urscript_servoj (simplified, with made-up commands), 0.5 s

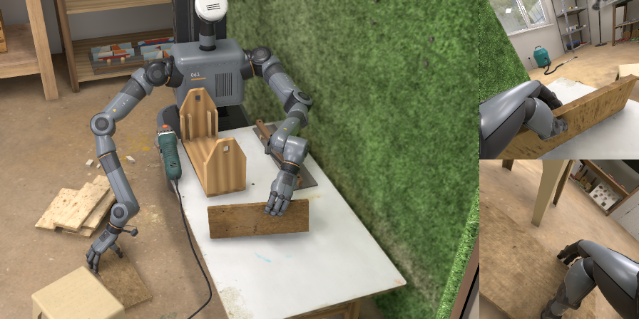R joints 26 59 -68 72 25 -55 119, 527 -502 25, 1 2 -100, 38 -92 -2, 95, tips 14 -13 121, 28 99 125, 6 97 125, -17 99 122. L joints 71 31 -47 58 72 -50 22, 796 50 415, 4 -39 -92, -94 29 -16, 10, tips 17 -31 124, 25 -58 124, 6 -57 124, -13 -56 121. Torso joints 28. Base. Camera 2218 -425 1711, -78 20 -59, 24 97 1
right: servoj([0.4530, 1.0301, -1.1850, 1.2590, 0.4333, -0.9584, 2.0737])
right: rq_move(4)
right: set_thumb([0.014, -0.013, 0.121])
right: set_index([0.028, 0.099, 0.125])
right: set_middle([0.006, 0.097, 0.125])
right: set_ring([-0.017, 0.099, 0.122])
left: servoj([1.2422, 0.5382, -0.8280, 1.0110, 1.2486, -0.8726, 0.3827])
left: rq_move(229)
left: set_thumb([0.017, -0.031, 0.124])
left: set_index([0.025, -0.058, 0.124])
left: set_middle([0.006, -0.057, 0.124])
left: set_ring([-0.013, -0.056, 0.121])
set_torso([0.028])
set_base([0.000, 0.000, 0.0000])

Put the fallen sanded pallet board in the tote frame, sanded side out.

right: servoj([0.4434, 1.0320, -1.1871, 1.2663, 0.4095, -0.9614, 2.0870])
right: rq_move(122)
right: set_thumb([0.017, 0.011, 0.126])
right: set_index([0.028, 0.090, 0.125])
right: set_middle([0.006, 0.092, 0.123])
right: set_ring([-0.018, 0.104, 0.120])
left: servoj([1.2467, 0.5341, -0.8277, 1.0011, 1.2522, -0.8742, 0.3772])
left: rq_move(255)
left: set_thumb([0.021, -0.067, 0.108])
left: set_index([0.024, -0.041, 0.117])
left: set_middle([0.006, -0.044, 0.117])
left: set_ring([-0.014, -0.053, 0.120])
set_torso([0.027])
